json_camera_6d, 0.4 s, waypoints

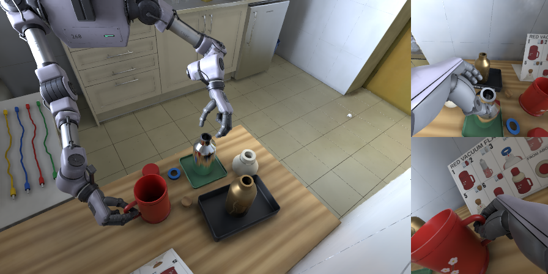R -230 239 694, 87 21 45, 16 74 -65, 0, tips 15 46 122, 21 53 125, 5 47 124, -12 43 56, -28 40 51. L 19 -29 772, -42 86 28, -78 -50 38, 62, tips 15 -8 124, 24 -85 125, 5 -85 125, -11 -40 66, -27 -38 59. Base. Camera 776, 7 -67 -74
{"right": {"position": [-0.230, 0.239, 0.694], "rotation": [0.475, -0.635, -0.609, 0.159, 0.743, -0.650], "gripper": 0.000, "thumb": [0.015, 0.046, 0.122], "index": [0.021, 0.053, 0.125], "middle": [0.005, 0.047, 0.124], "ring": [-0.012, 0.043, 0.056], "little": [-0.028, 0.040, 0.051]}, "left": {"position": [0.019, -0.029, 0.772], "rotation": [-0.468, 0.053, -0.882, -0.777, -0.500, 0.383], "gripper": 0.062, "thumb": [0.015, -0.008, 0.124], "index": [0.024, -0.085, 0.125], "middle": [0.005, -0.085, 0.125], "ring": [-0.011, -0.040, 0.066], "little": [-0.027, -0.038, 0.059]}, "base": [0.000, 0.000, 0.000]}

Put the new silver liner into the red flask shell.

{"right": {"position": [-0.230, 0.239, 0.694], "rotation": [0.475, -0.635, -0.609, 0.158, 0.743, -0.651], "gripper": 0.000, "thumb": [0.017, 0.058, 0.117], "index": [0.020, 0.043, 0.121], "middle": [0.005, 0.043, 0.121], "ring": [-0.012, 0.042, 0.056], "little": [-0.028, 0.041, 0.050]}, "left": {"position": [0.017, -0.030, 0.773], "rotation": [-0.468, 0.053, -0.882, -0.777, -0.500, 0.383], "gripper": 0.063, "thumb": [0.015, -0.007, 0.124], "index": [0.024, -0.085, 0.125], "middle": [0.005, -0.086, 0.125], "ring": [-0.011, -0.040, 0.066], "little": [-0.027, -0.038, 0.059]}, "base": [0.000, 0.000, 0.000]}
